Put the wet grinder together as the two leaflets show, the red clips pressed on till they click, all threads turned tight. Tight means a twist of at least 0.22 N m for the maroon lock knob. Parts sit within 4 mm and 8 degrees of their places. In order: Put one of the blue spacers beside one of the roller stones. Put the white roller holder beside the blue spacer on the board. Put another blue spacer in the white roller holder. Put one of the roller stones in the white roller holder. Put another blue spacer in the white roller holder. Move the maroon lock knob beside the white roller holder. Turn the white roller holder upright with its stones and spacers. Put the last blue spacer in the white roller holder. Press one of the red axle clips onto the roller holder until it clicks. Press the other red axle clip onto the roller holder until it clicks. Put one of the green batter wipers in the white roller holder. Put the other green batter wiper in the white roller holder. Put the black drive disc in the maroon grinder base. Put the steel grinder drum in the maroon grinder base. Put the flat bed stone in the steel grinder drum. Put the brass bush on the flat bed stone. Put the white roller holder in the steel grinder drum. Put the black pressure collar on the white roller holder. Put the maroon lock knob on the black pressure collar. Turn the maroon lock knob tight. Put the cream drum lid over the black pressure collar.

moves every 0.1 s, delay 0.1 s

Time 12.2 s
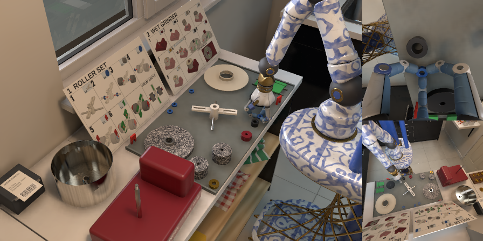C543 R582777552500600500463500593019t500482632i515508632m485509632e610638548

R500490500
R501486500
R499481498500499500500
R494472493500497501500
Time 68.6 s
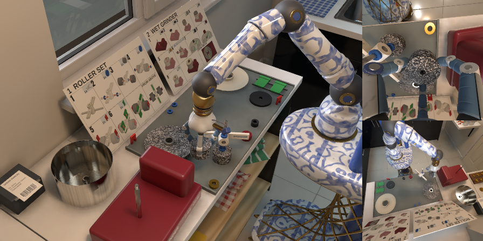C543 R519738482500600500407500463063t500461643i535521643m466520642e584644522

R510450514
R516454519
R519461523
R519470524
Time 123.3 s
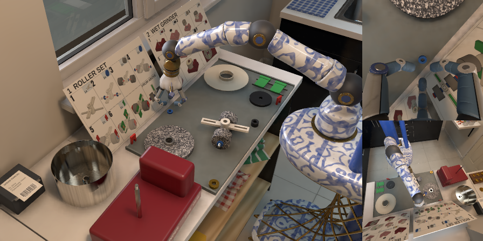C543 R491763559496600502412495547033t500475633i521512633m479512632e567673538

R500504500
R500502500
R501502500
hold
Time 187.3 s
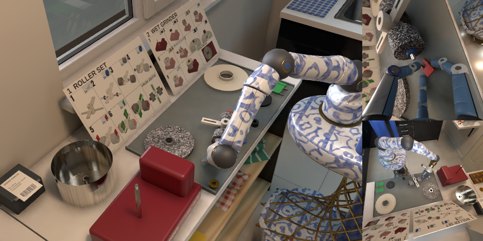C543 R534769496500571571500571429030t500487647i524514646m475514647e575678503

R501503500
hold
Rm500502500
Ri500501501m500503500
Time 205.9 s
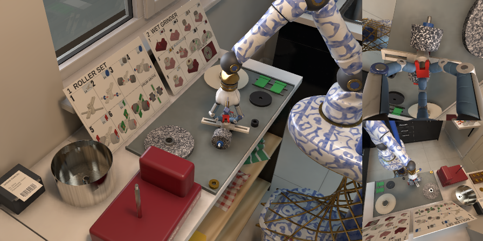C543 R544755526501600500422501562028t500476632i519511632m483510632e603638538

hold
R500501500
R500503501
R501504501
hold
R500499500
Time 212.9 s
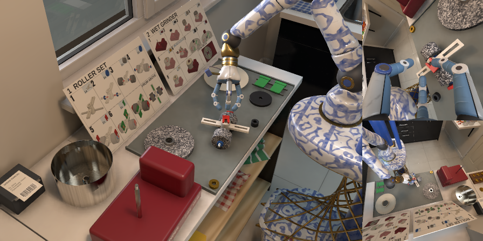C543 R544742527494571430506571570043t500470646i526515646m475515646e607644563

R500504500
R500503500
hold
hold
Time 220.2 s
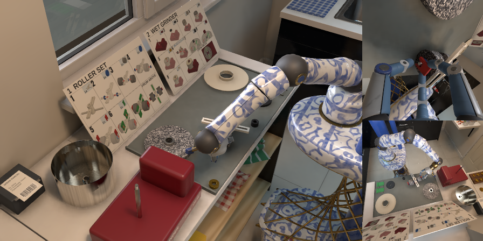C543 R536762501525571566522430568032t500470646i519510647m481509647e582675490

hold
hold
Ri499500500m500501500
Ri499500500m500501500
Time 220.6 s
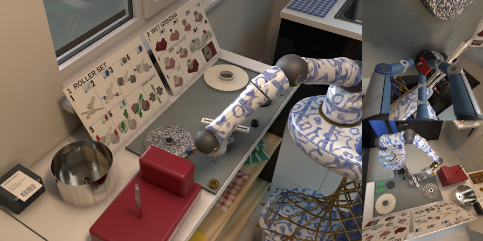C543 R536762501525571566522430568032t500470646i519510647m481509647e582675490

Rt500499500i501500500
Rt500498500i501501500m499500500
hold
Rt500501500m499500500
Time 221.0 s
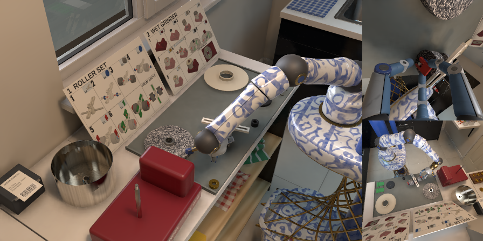C543 R536762501525571566522430568035t500469646i521511647m480510647e582675490

Rt500503500
Rt500504500
hold
hold
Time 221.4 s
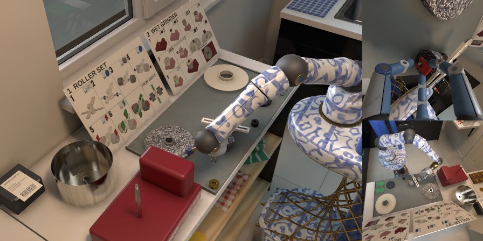C543 R536762501525571566522430568034t500472646i521511647m479510647e582675490

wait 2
R500499501
R500493501
R500487500
R501486500497500501500
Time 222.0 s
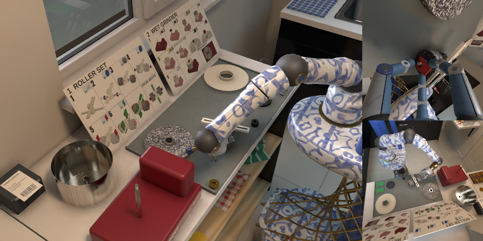C543 R536761501525571566522430568033t500473646i521511647m479510647e582674490

R501489501494500502500
R500492502489500504500
R500494502485500505500
R501495503483500506500
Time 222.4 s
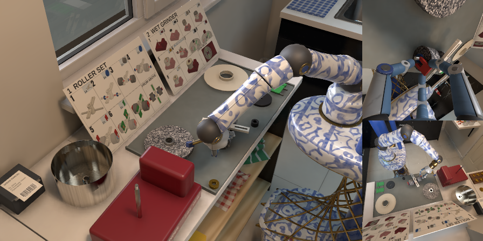C543 R536757501521580557524439576033t500473646i521511647m479510647e585663496

R501496503482500507500
R501496503482500507500
R501496503482500507500
R501496503482500506500
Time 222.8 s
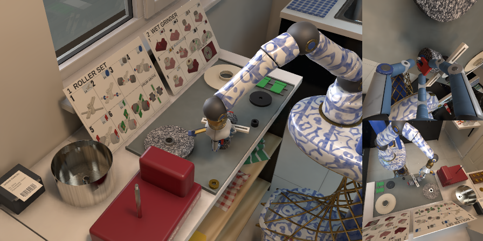C543 R536756501514592538528460587033t500473646i521511647m479510647e589653504

R501496503481500506500
R501497504482500506500
R501497503484500506500
R501498502488500504500
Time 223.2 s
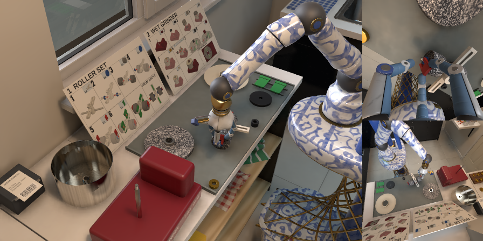C543 R537755502503599509530490595033t500473646i521511647m479510647e596643518

R500499502493500502500
R500499501497500501500
hold
hold
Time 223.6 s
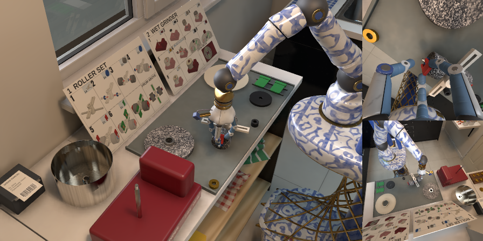C543 R537754502500600500530500595033t500473646i521511647m479510647e597642521

hold
hold
hold
hold
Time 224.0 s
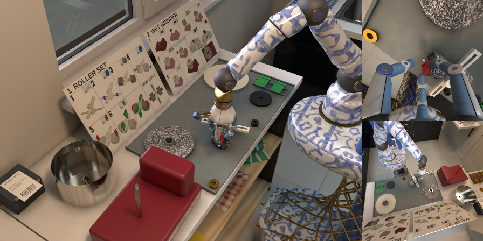C543 R537754502500600500530500595033t500473646i521511647m479510647e597642521

hold
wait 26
Ri498499500m503500499
hold
hold
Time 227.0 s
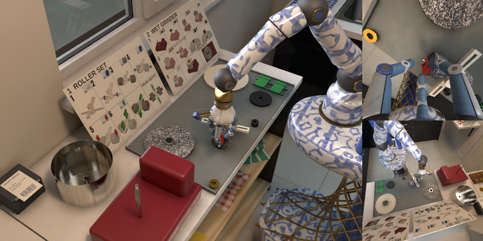C543 R537754502500600500530500595032t500473646i520511647m480510647e597642521

Ri496500499m504500499
Ri495500498m505500499
Ri493499497m507500498
Ri492499497m507500498
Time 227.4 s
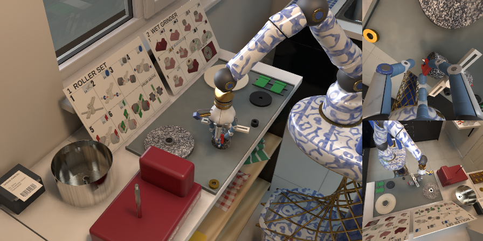C543 R537754502500600500530500595032t500473646i519511647m481511647e597642521

Ri492499497m508499497
Ri491499497m509499497
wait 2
R500500499501501500500
R500501498503501499500e497503499
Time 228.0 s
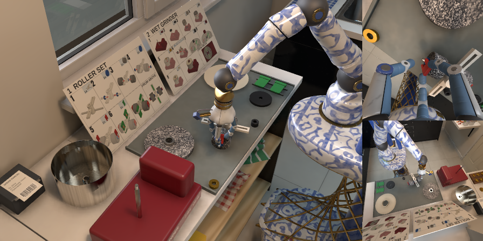C543 R537754502500600501531499595031t500473646i519511646m481511647e597642521

R499501497505501498500e495505495
R499500497506501497500
R499500497506501497500
R499502496506501497500
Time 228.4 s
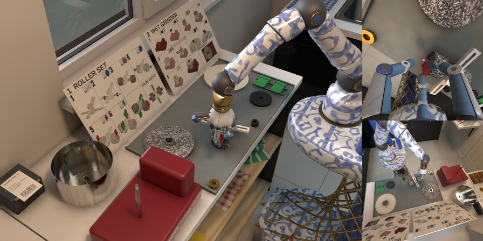C543 R536754501503600508532492594031t500473646i519511646m481511647e595644519

R499503497506501498500
R500505498505501498500
R500508499
R500510500
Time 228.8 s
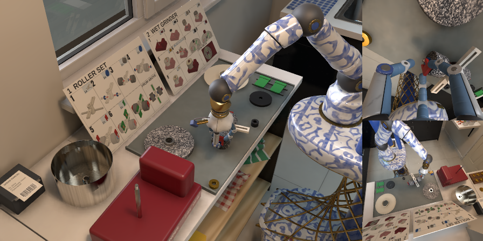C543 R536757500507599515533483593031t500473646i519511646m481511647e592647514

R500509501
R501507501
R500505501
R500504500
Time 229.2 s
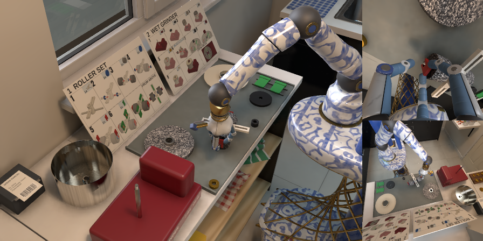C543 R536760501507599515533483593031t500473646i519511646m481511647e591649514

hold
hold
hold
hold
hold
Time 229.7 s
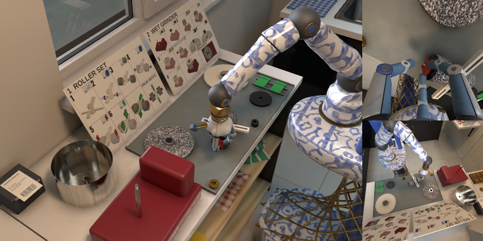C543 R536761501507599515533483593031t500473646i519511646m481511647e591649514

Ri510506500m490506500
Ri508505499m492505499
Ri508504498m492504498
Ri505503500m495502500
Ri501501501m499500501
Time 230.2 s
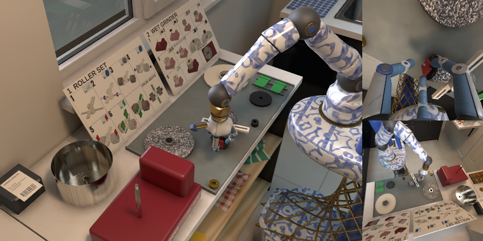C543 R536761501507599515533484593042t500473646i525515645m474515646e591649514

Ri500500501
Rm502499500
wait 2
R500495500
R500490499
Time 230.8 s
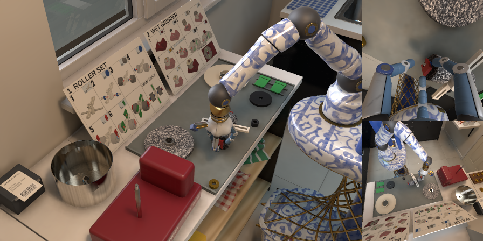C543 R536761501507599515533483593043t500472646i527516646m474515646e591649514

R501489501497499501500
R501491503494499503500
R502493506492499504500
R502494505491498504500
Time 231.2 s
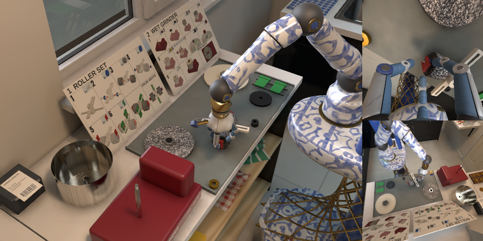C543 R536757501504599510532490594043t500472646i527516646m474515646e595645518

R501496504492498503500
R501497503495499502500
hold
hold
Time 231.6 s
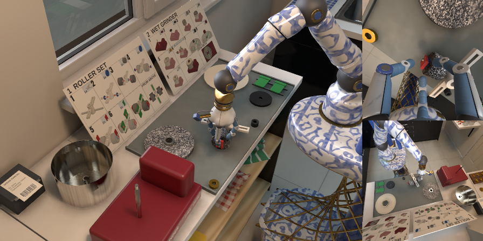C543 R537755502500600500530500595043t500472646i527516646m474515646e597642522

R500500501
hold
hold
R500500500
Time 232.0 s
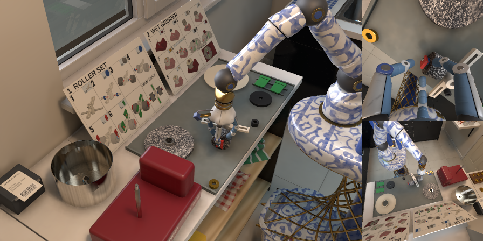C543 R537755502500600500531500595043t500472646i527516646m474515646e597642522

Rt500502500i498499500m502499500
R500501500t500505500i497498500m504498500
R500502501
R500502501499500500500t500504500i497498500m504498500
Rt500504500i497498500m504498500
Rt500504500i497498500m504498500
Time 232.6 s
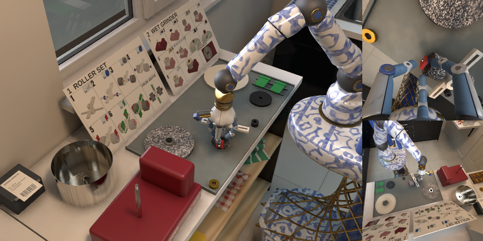C543 R537756503500600500531500595034t500478646i524513646m478513646e596642522

Rt500504500i497498500m504498500
R500500500t500504500i497498500m504497500
Rt500504500i497498500m504497500
Rt500504500i497498500m504497500
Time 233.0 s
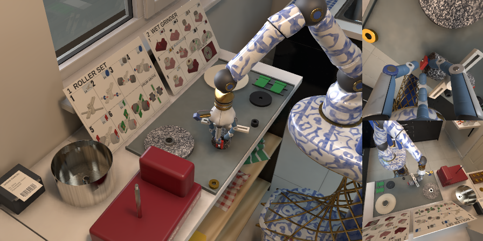C543 R537756503500600500531500595024t500483646i520511646m482510646e596642523

Rt500504500i497498500m504498500
Rt500504500i496498500m504498500
Rt500504500m504498500
Rt500504500i496498500m504498500
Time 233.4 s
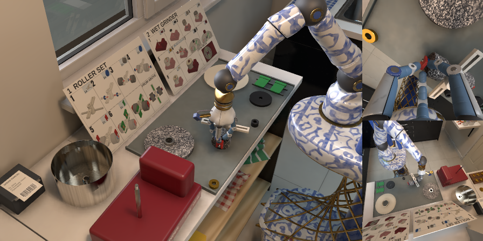C543 R537756503500600500531500595016t500487646i517509646m486508647e596642523

Rt500504500i496498500m504497500
Rt500505500m504497500
Rt500505500i496498500m505497500
R501501500i496498500m505498500
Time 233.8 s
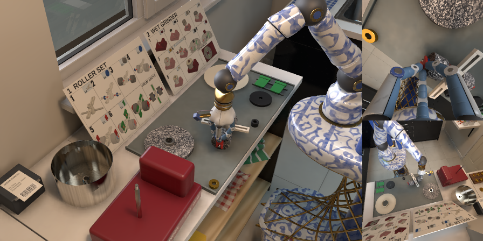C543 R537756503500600500531500595005t500493647i512507646m491505647e596642523

R501503500m505497500
R500505500i496498500m504497499
R500506500i496498500
R499507499i496497500
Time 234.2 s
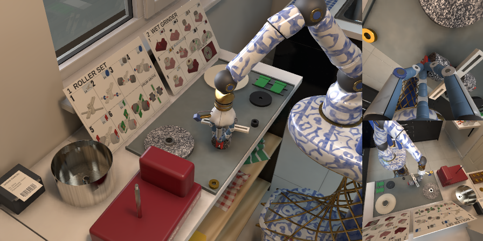C543 R537757503500600500531500595000t500494647i509505647m493504648e596643522

R499508499i495497500
R499500500t500505498i496497498m505496497
Rt500506497i495497496m507495496
Ri495497496
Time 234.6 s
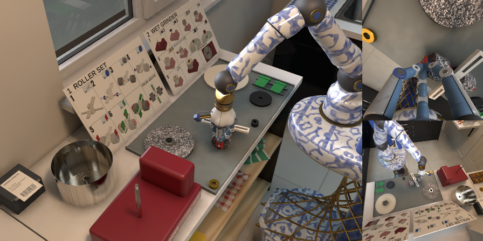C543 R537757503500600500531500595000t500494648i507504648m493504648e596643522

hold
Rt500505498m507496497
hold
Rm506496497
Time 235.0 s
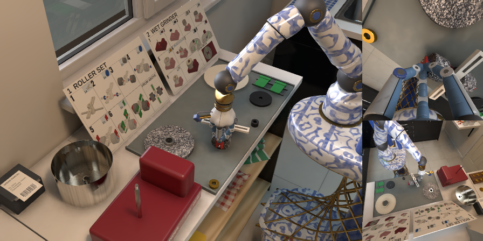C543 R537757503500600500530500595000t500494647i507505647m494504648e596643522

Rt500504497
R500500500i496497497m506497496
R500493500t500494500i504502500m497502499
R499484500501500500500t500482500i518510501m481511500
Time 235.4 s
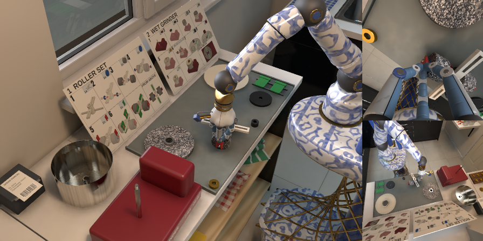C543 R537757502500600500531500595000t500494647i508504646m494504647e596642522

R499471500t500466501i527515501m474515500
R500462501t500473499i524514500m473515500
R504456507498500501500t500481499
R509457517497501501500m492505499
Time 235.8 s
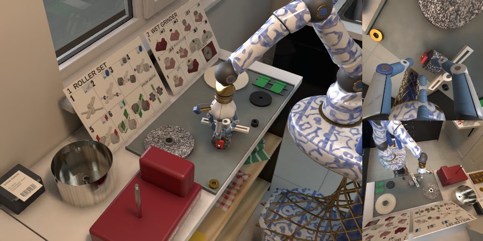C543 R537744503499600500530500595057t500463647i532518647m469519647e604637524

R517471532495502502500t500497500
R523487543492503503500m499500500
R526496549491503504500m500499500
R526499551491503504500
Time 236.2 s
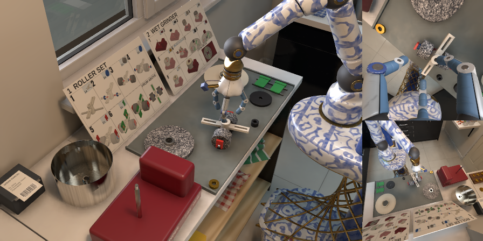C543 R545733517495599491533510594067t500458647i536521647m464521647e618629531

R527500551491503504500
R526500551491504504500
R527500550491503503500
R527500551491503503500
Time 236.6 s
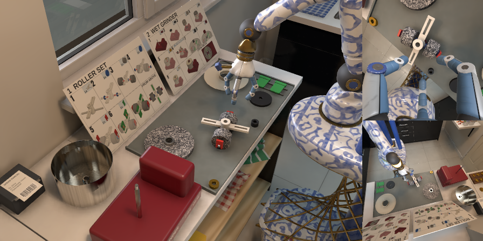C543 R556733538488597478537525589067t500458647i536521647m464521647e628626537

R526500550491503504500
R527500550492503504500
R527501550492503504500
R526501550491503504500
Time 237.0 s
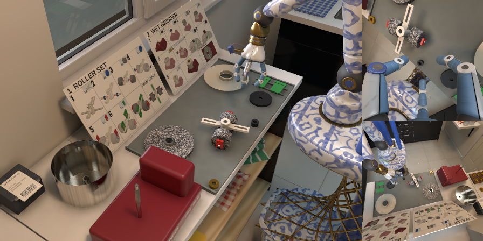C543 R567733559480592466539539584067t500458647i536521647m464521647e631627545

R526501550491503504500
R527500550492503504500
R527501549492503503500
R526501550491503504500
